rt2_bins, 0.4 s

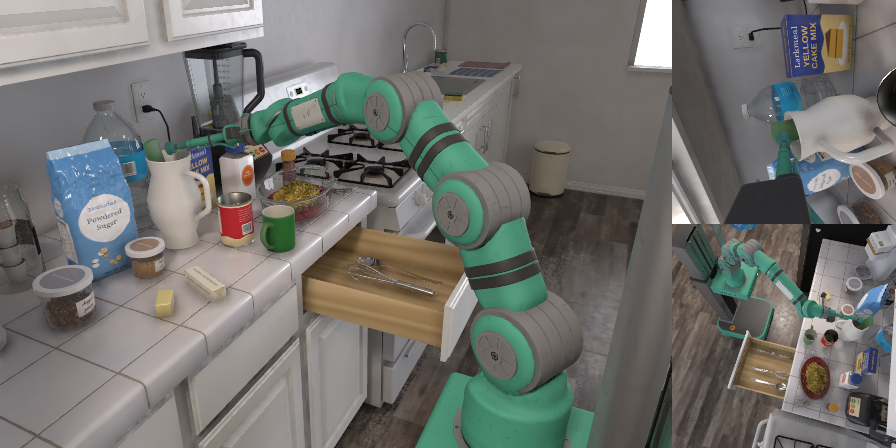R 923 -249 1180, 95 17 -26, -26 -3 -97, 40. Camera 1 684 1553, 42 -81 -42, -89 -45 -2

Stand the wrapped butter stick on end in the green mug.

0 84 153 128 160 169 145 0
